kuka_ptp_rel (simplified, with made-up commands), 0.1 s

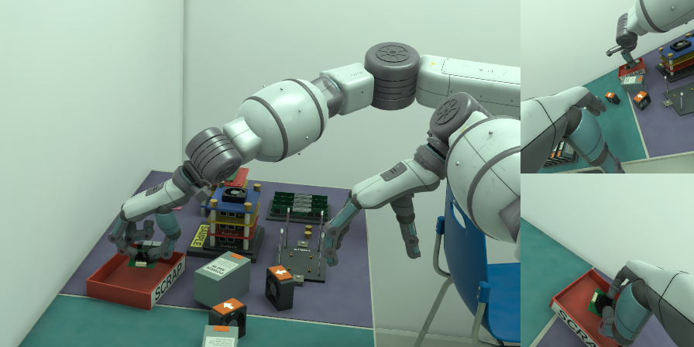R joints -54 146 68 65 65 -47 61, 1020 -279 51, 6 -1 -100, 97 -22 6, 8, tips 24 39 133, 27 79 135, 9 56 79. L joints 119 29 -83 123 54 -97 90, 641 -50 179, 0 0 -100, -100 0 0, 119, tips 22 14 152, 30 -130 154, 6 -130 154. Torso joints 368. Camera 1000 915 695, -15 -92 -36, -99 15 5

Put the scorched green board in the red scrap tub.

R: PTP_REL {A1 -1.10, A2 0.01, A3 0.85, A4 -0.23, A5 -1.03, A6 0.09, A7 0.20}
R: GRIP(0.0)
L: PTP_REL {A1 -0.02, A2 0.04, A3 -0.01, A4 0.09, A5 -0.02, A6 -0.01, A7 0.05}
